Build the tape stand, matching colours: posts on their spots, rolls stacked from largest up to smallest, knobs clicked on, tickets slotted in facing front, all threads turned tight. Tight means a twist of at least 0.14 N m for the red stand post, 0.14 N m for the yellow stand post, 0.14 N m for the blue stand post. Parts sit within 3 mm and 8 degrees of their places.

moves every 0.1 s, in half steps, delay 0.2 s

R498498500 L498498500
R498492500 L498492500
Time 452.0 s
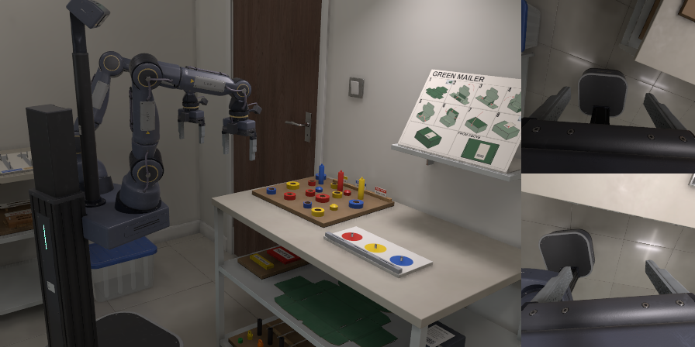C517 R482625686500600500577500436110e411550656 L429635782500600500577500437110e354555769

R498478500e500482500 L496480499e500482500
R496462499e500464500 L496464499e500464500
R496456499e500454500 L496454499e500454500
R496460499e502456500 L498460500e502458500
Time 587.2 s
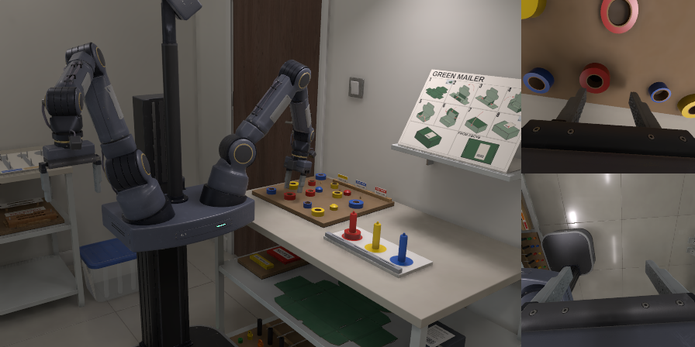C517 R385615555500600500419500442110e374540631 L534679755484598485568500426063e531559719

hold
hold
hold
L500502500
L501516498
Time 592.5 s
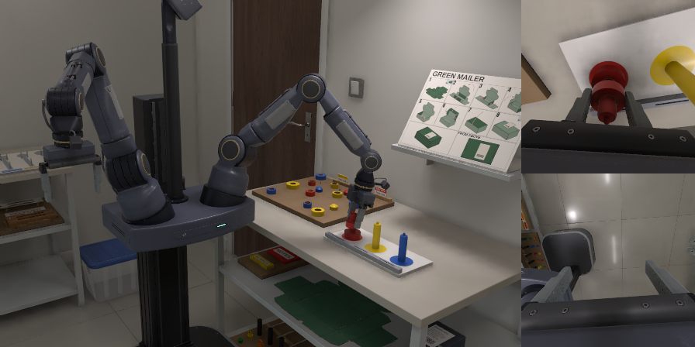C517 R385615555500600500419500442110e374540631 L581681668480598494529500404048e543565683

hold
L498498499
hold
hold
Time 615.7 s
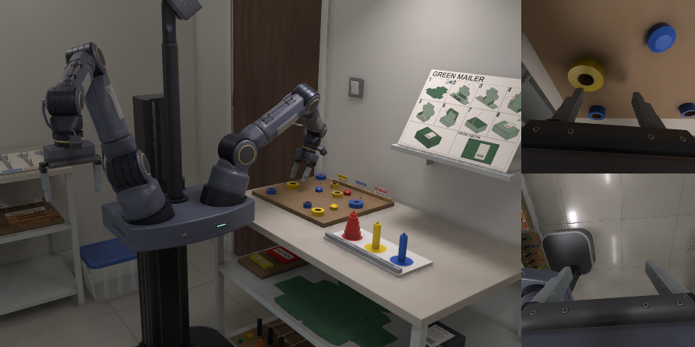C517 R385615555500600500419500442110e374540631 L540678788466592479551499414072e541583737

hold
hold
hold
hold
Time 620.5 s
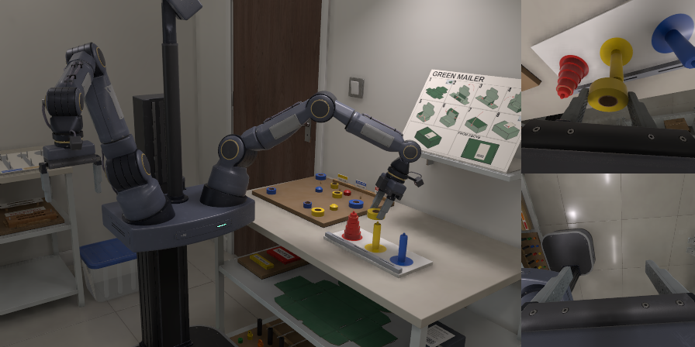C517 R385615555500600500419500442110e374540631 L595663647460591495514500401056e550579671

hold
hold
L498498501
L498504501
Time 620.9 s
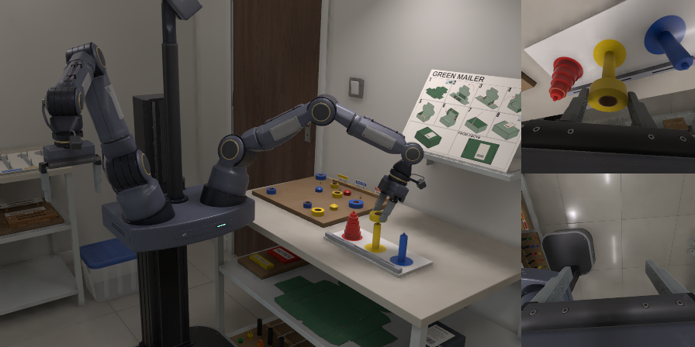C517 R385615555500600500419500442110e374540631 L596663645460591494514500401056e551580670

L498516501
L498526501
L498528501
L498536501
L498550501
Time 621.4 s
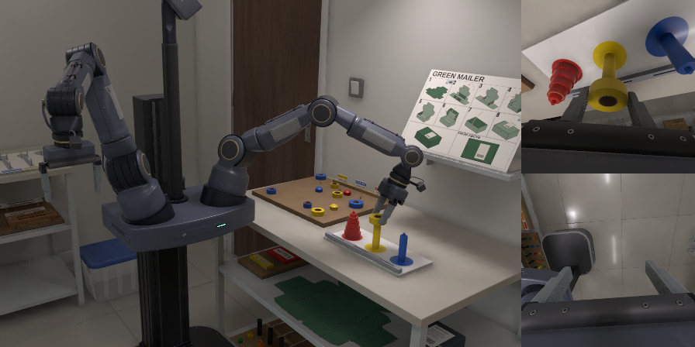C517 R385615555500600500419500442110e374540631 L596667645460591494514500401056e552582670

L498564501
L499574502
L499570502
L498554499
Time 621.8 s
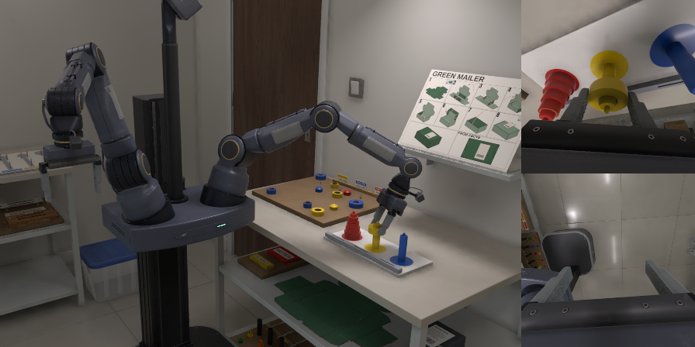C517 R385615555500600500419500442110e374540631 L596677645460591494514500401056e554586669

L498534499
L498514501
hold
hold
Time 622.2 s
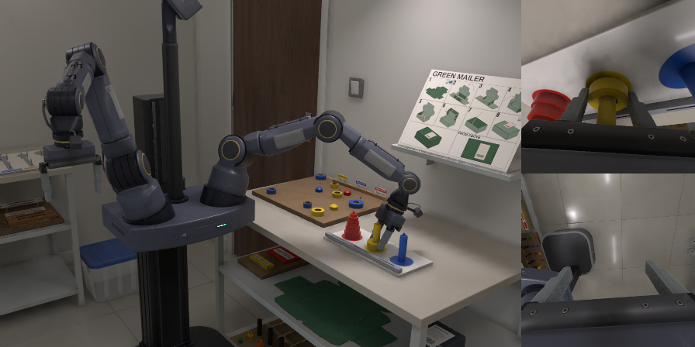C517 R385615555500600500419500442110e374540631 L596689645460591494514500401056e556593668

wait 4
L499498502500500500511
hold
hold
L498498501
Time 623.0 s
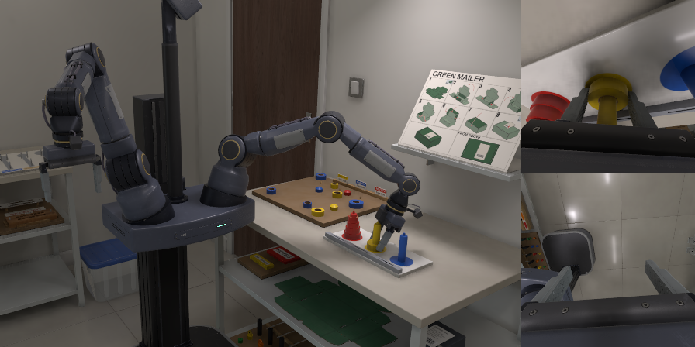C517 R385615555500600500419500442110e374540631 L596689645460591494515500401056e556593668

hold
hold
hold
hold
L497480503
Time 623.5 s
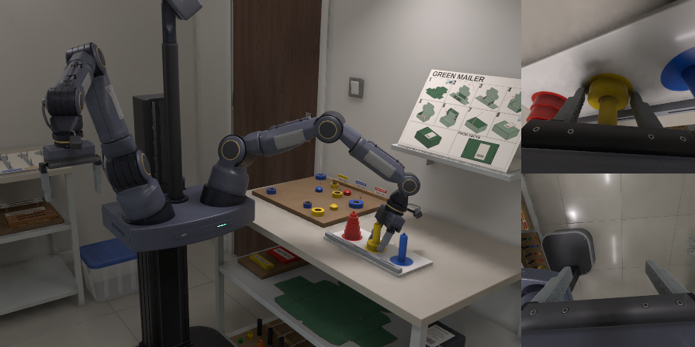C517 R385615555500600500419500442110e374540631 L596689645460591494515500401067e556593668

L496450505
L493412510
L489384515
L484378526500502500500
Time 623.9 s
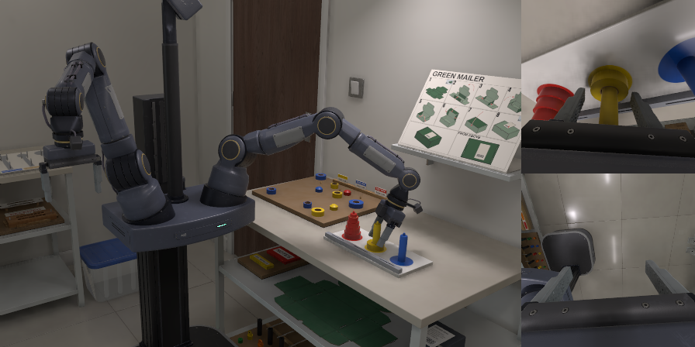C517 R385615555500600500419500442110e374540631 L596683646460591494515500401067e555590669

L476390537501502498500
L465428558501504496496
L452462584500506494500
L439494603499508491500
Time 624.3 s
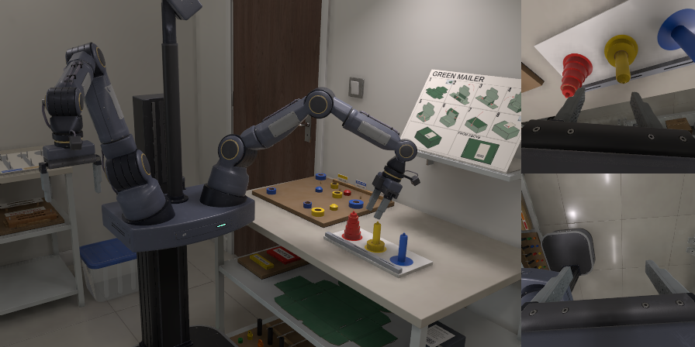C517 R385615555500600500419500442110e374540631 L592660652461592495514500401067e548575674

L432508613499510489500
L430520621502512488500
L432530615501510490500
L432542615501510490500
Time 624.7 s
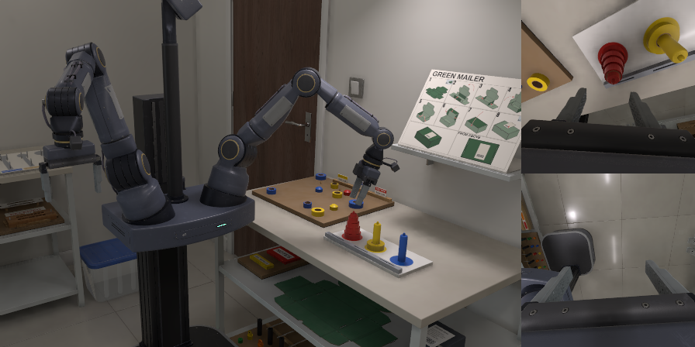C517 R385615555500600500419500442110e374540631 L580659673467594496507498400063e538560686

L435552612501510490500
L435560612503510490500
L436560608503508490500
L444554596502508492500
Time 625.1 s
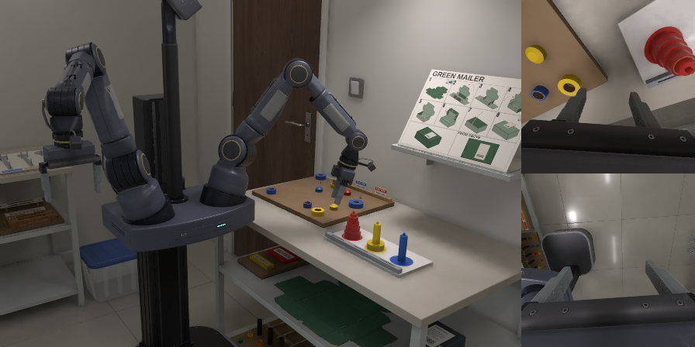C517 R385615555500600500419500442110e374540631 L567669696474597499500498400063e531553695

L454542576502506494500
L471526548
L485510521
hold
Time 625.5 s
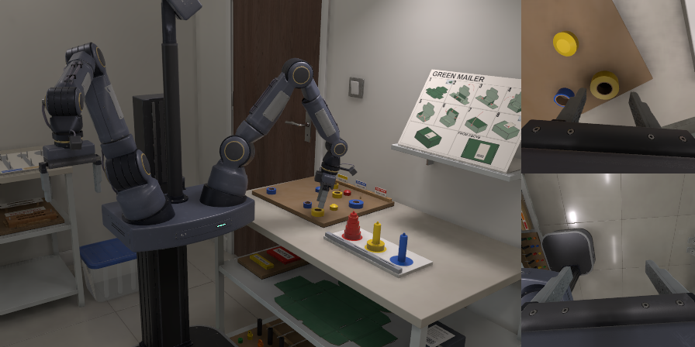C517 R385615555500600500419500442110e374540631 L556679715479598501495500400063e531554702

L500498500
hold
L501508498
L500526494
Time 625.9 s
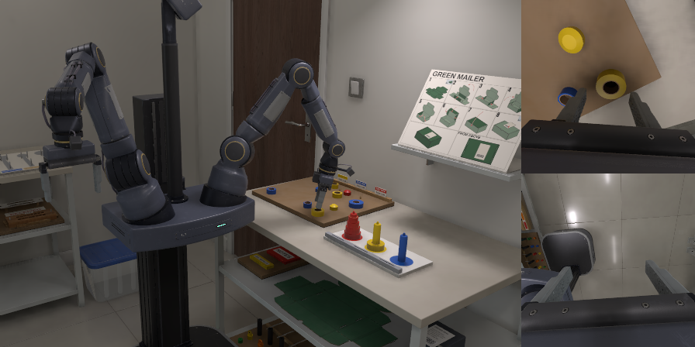C517 R385615555500600500419500442110e374540631 L556680716479598501495500400063e531555702

L498538493
L499538498
L498526499500500500477
hold
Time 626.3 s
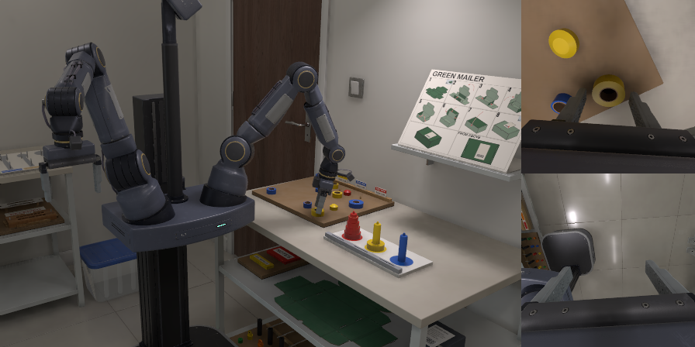C517 R385615555500600500419500442110e374540631 L556685715479598501495500400063e535557702

hold
hold
hold
hold
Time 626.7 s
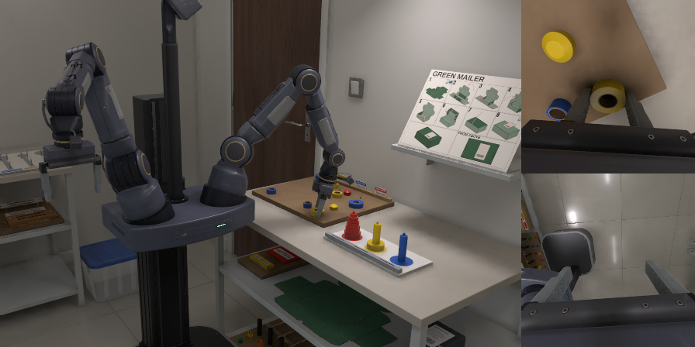C517 R385615555500600500419500442110e374540631 L556688715479598501496500400049e538560701

L501484498
L504458493500500500490
L516436474
L530428449500502500500
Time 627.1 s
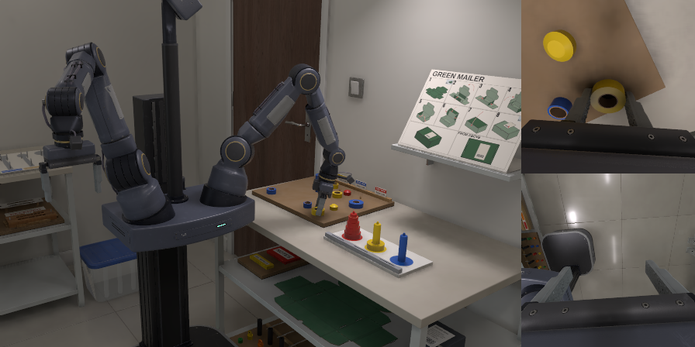C517 R385615555500600500419500442110e374540631 L556686714479598501495500400048e537559701

L544434425500504500500
L554442412500506500500
L559446401498508499500
L560448399498508499500
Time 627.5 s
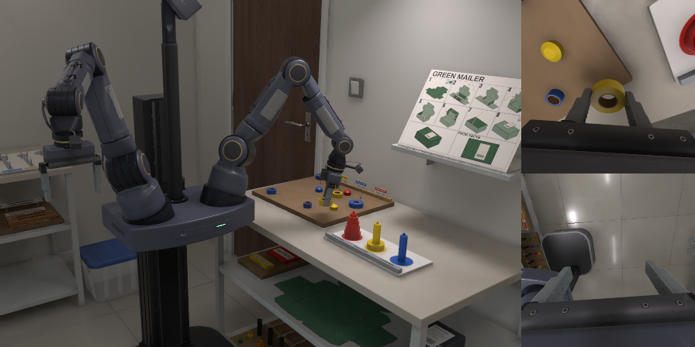C517 R385615555500600500419500442110e374540631 L563672703479598502494500400048e529553699

L561454395500508500500
L561464395500508500500
L564480394500508500500
L564494392498508499500
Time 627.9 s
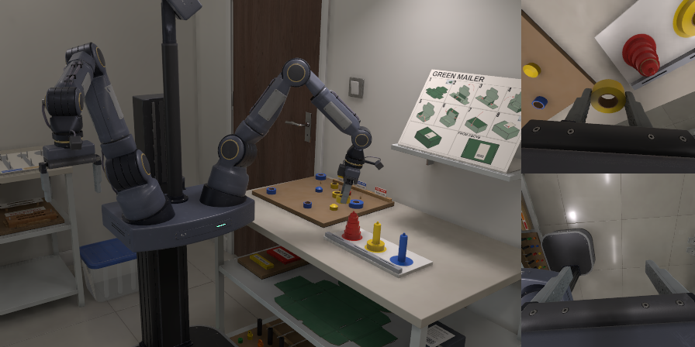C517 R385615555500600500419500442110e374540631 L575662681479598503488500401048e530553692

L565506390498508499500
L564512392499508498500
L555514408501506498500
L541512429500504500500
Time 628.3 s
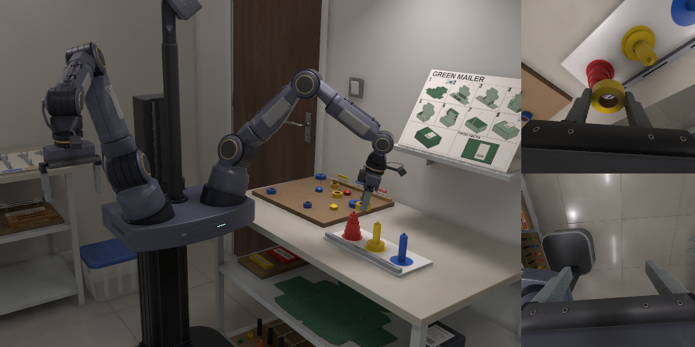C517 R385615555500600500419500442110e374540631 L589662659479598504482500402048e538560681

L526508456
L510502482
L501498498499500498500
hold
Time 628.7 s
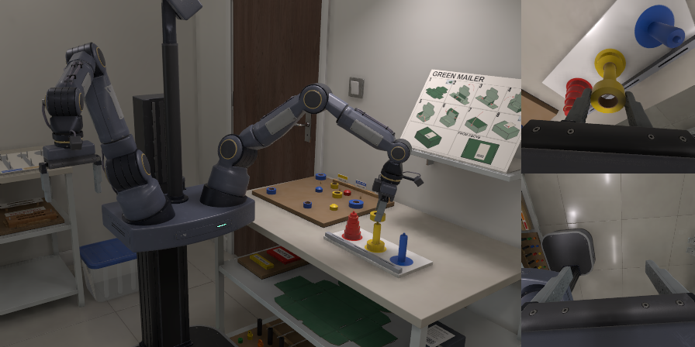C517 R385615555500600500419500442110e374540631 L596664645479598505479500402048e544571671

L499498502
L499506502
L499518502
L498528501
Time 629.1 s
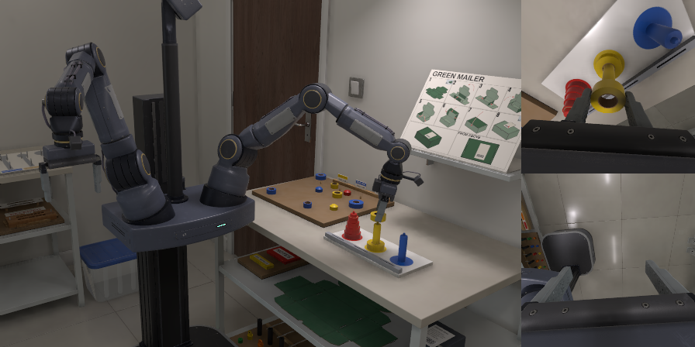C517 R385615555500600500419500442110e374540631 L596664645480598504479500402048e544570670

L498534499
L498546499
L498564501
L498570501
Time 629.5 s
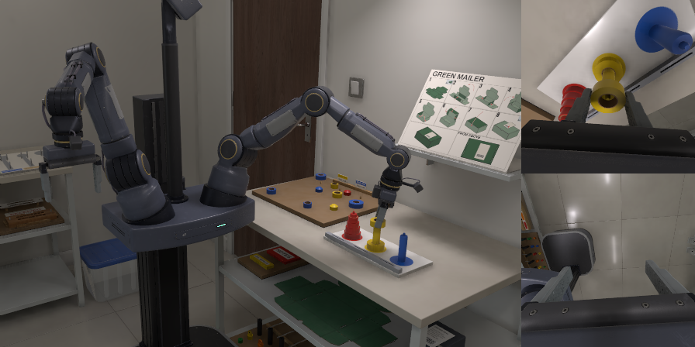C517 R385615555500600500419500442110e374540631 L596672645480598504479500402048e546574669

L499558502
L499538502
hold
hold
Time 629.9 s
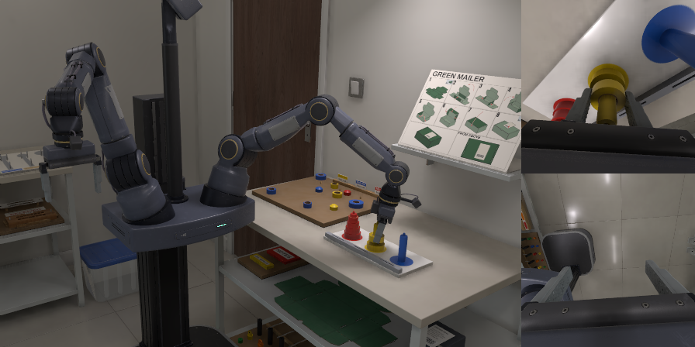C517 R385615555500600500419500442110e374540631 L596683645480598504479500402048e549579668

L498498501
hold
L499498502500500500512
L499498502
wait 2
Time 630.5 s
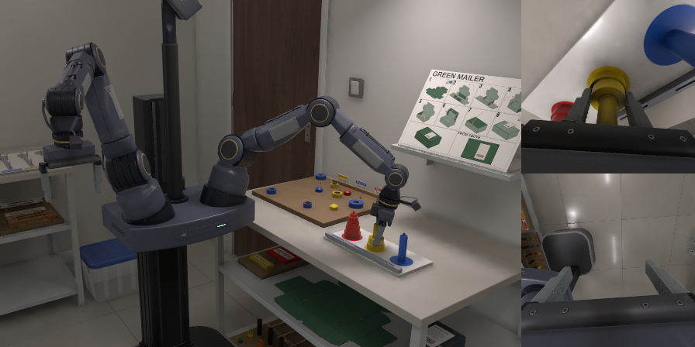C517 R385615555500600500419500442110e374540631 L596685645480598504479500402048e550581667

hold
hold
L498482501
L498454506
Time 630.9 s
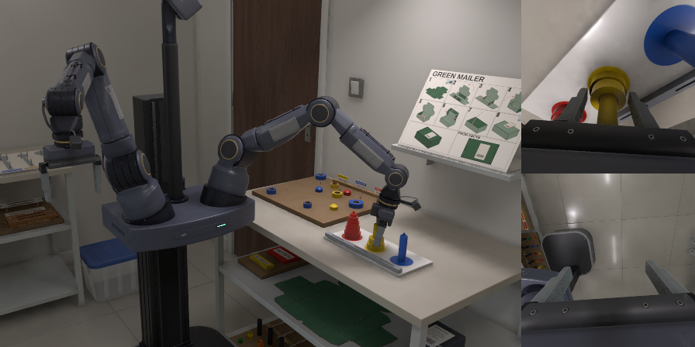C517 R385615555500600500419500442110e374540631 L596685645480598504479500402060e550581667

L498422512
L497396518
L495394530500498500500
L492418548500496500500
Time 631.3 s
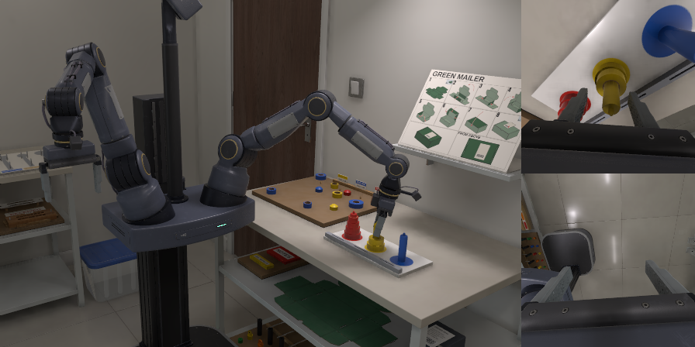C517 R385615555500600500419500442110e374540631 L596674647480598504479500402060e548576669

L488456574501492498496
L486488600502486494500
L485512619504480493500
L484520627504478493500
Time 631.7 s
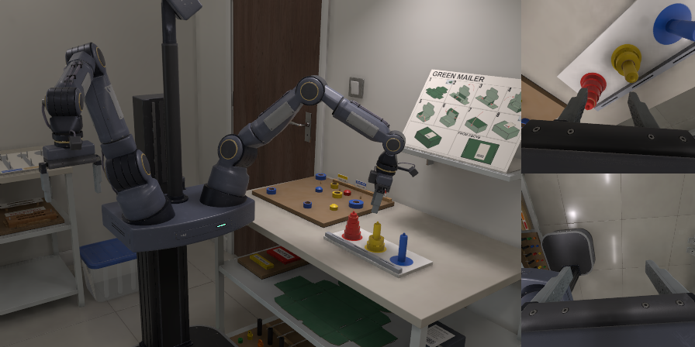C517 R385615555500600500419500442110e374540631 L595660658481598503483500401060e542565677

L484524629502478492500
L482524626500478492500
L481524630502478492500
L483522624502480494500
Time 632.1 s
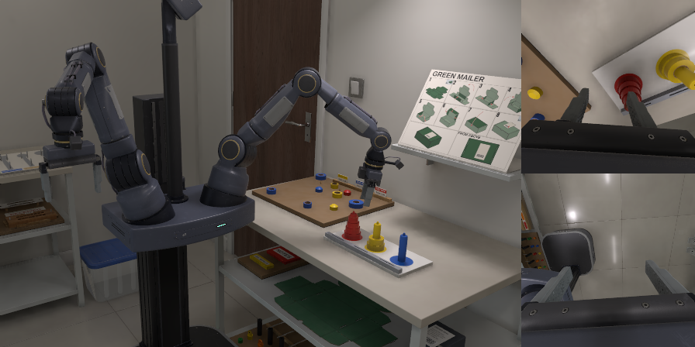C517 R385615555500600500419500442110e374540631 L592664684486599503499503400056e538560687

L484524629502478492500
L482524626500478492500
L482522626500478492500
L483522631500478492500
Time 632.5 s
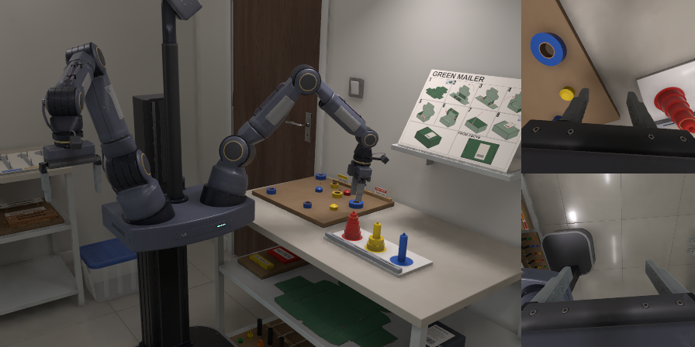C517 R385615555500600500419500442110e374540631 L589670710491600502515503401056e537559696

L484524627500478492500
L482524626500478494500
L482524626500478494500
L483524624500480494500
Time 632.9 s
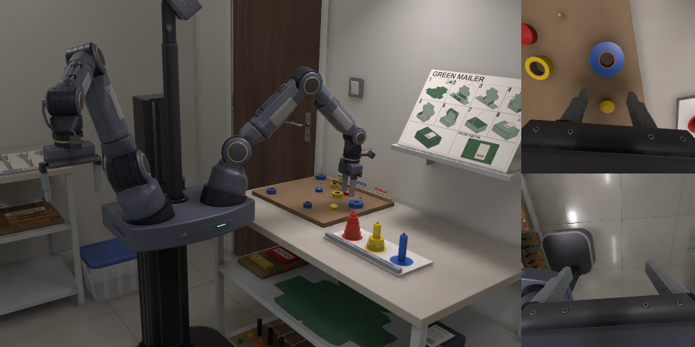C517 R385615555500600500419500442110e374540631 L586675736496600501530502405056e539562706

L483520610500484494500
L486516588499490496500
L491508556
L497504524
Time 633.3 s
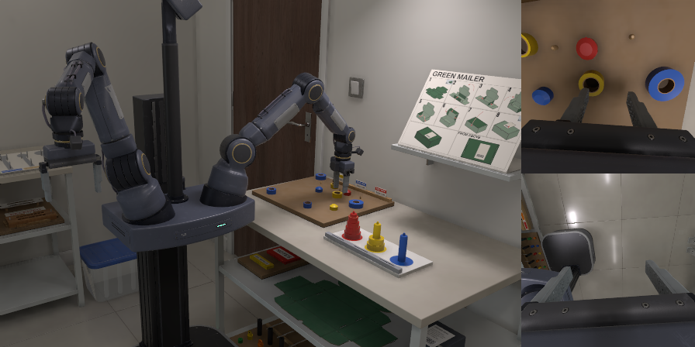C517 R385615555500600500419500442110e374540631 L583679760500600500542500409056e542569717

L499498504
hold
L498498499
hold
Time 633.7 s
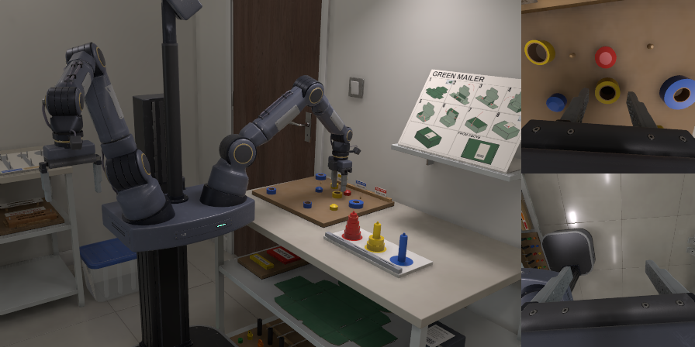C517 R385615555500600500419500442110e374540631 L583680765500600500543499410056e542572721

hold
L499500498
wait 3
L496516499
L494532498
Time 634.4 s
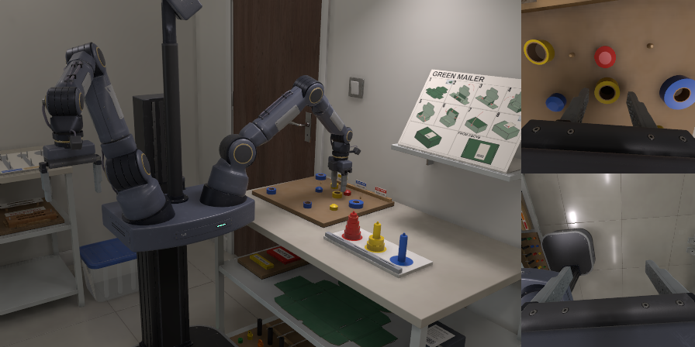C517 R385615555500600500419500442110e374540631 L583681765500600500543500410056e543572721

L494540498
L498530501500500500477
L498518501
hold
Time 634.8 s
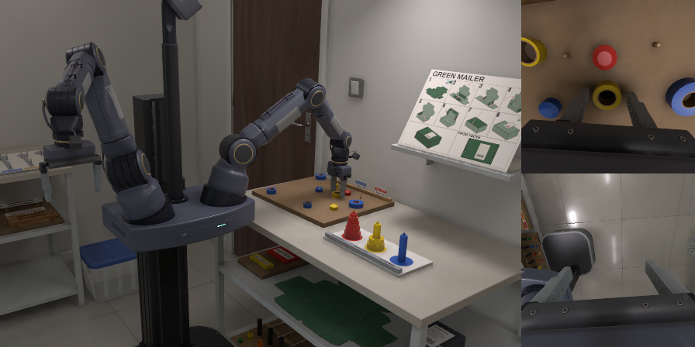C517 R385615555500600500419500442110e374540631 L582688765500600499543500410056e545576722

hold
hold
hold
L499494498
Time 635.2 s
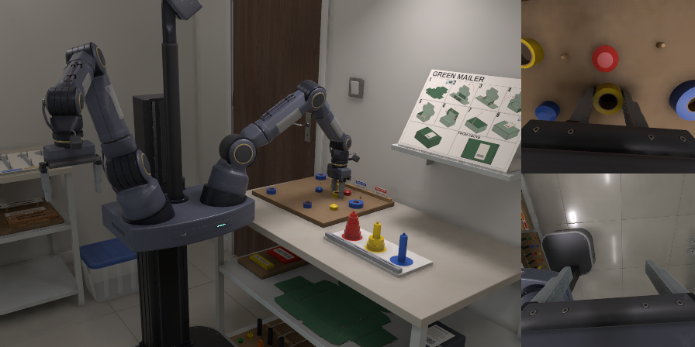C517 R385615555500600500419500442110e374540631 L582688765500600500543500410040e545576722

L500472494
L501446484500500500490
L504438459
L506448431500502500500
L513464403502506501500
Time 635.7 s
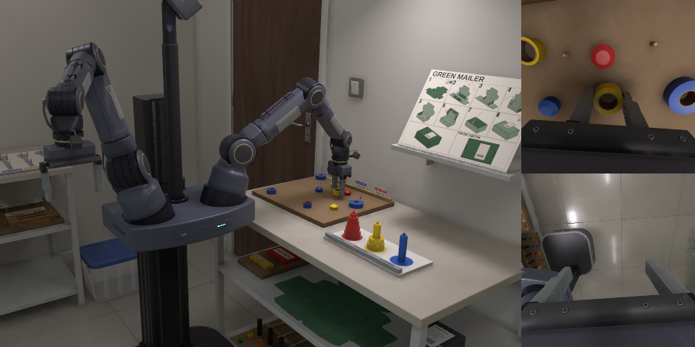C517 R385615555500600500419500442110e374540631 L583681763500600500543500410040e542570719

L514474385502510501500
L516480373500510500500
L516480371498510499500
L515480375500510500500
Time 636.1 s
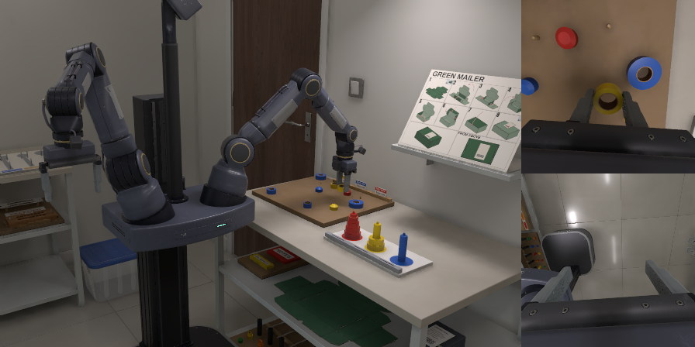C517 R385615555500600500419500442110e374540631 L585675745500600501540500408040e539563711

L515480375500510500500
L516480373500510500500
L514480377498510499500
L516480373498512499500
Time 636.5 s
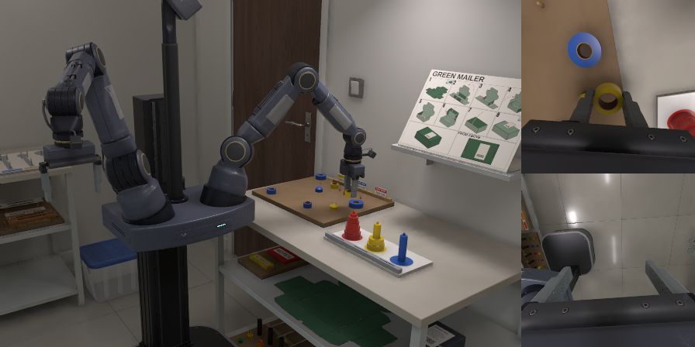C517 R385615555500600500419500442110e374540631 L588671719500600501533500406040e535558701

L516480373500512500500
L516480373500510500500
L514480377500510500500
L518480374498510499500
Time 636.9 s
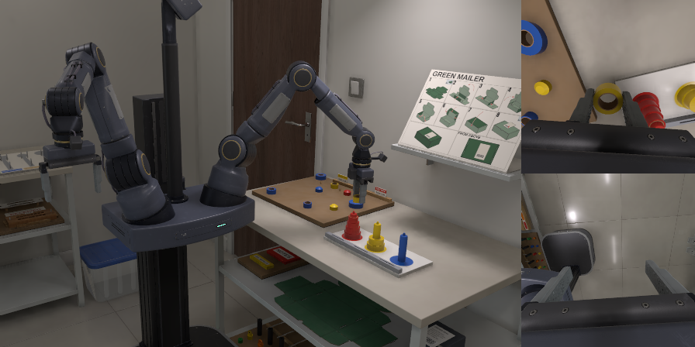C517 R385615555500600500419500442110e374540631 L591667693500600500525500403040e534556692

L515482375498510499500
L514488377500510500500
L514494385500510500500
L513502403
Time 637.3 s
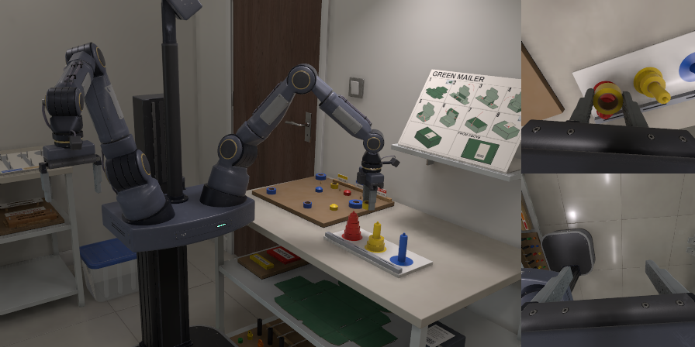C517 R385615555500600500419500442110e374540631 L594664667500600500519500402040e534557682

L508506431
L503506463
hold
hold
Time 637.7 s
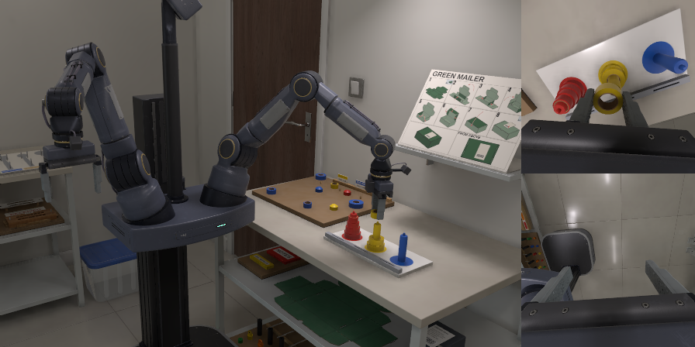C517 R385615555500600500419500442110e374540631 L596664647500600500514500401040e537562672

L499498502
L499500502
L499510502
L499520504
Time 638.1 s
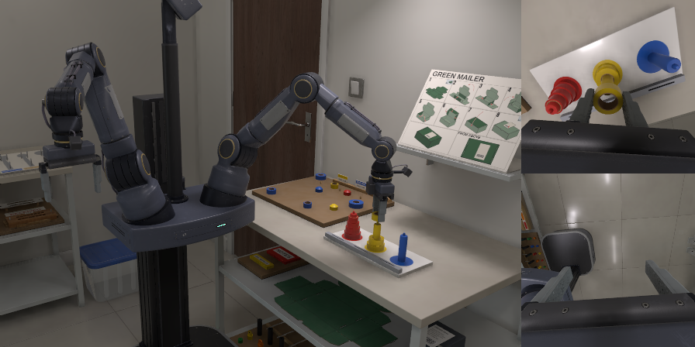C517 R385615555500600500419500442110e374540631 L597664645500600500514500401040e537562671

L499526504
L499530502
L499542502
L498552501
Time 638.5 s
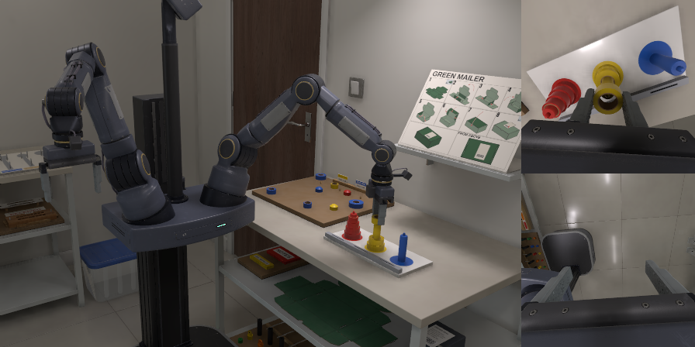C517 R385615555500600500419500442110e374540631 L597669645500600500514500401040e539565670

L498550501
L498540499
L499522502
hold
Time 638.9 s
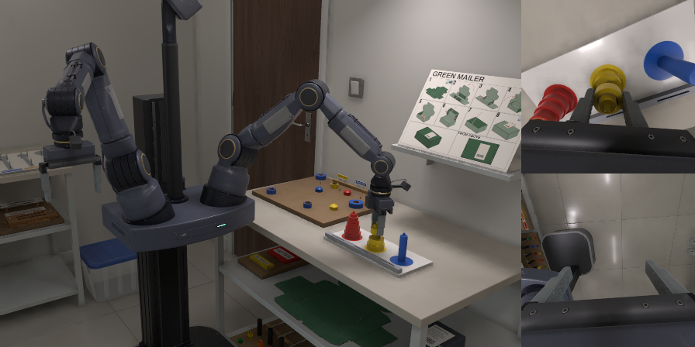C517 R385615555500600500419500442110e374540631 L597678645500600500514500401040e542568668

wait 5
L498498501
hold
hold
hold
L499498502500500500512
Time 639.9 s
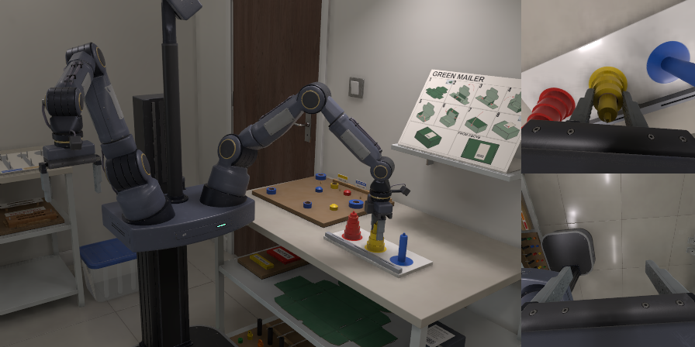C517 R385615555500600500419500442110e374540631 L597681645500600500514500401040e543570667

hold
hold
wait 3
L497482503
L498450506
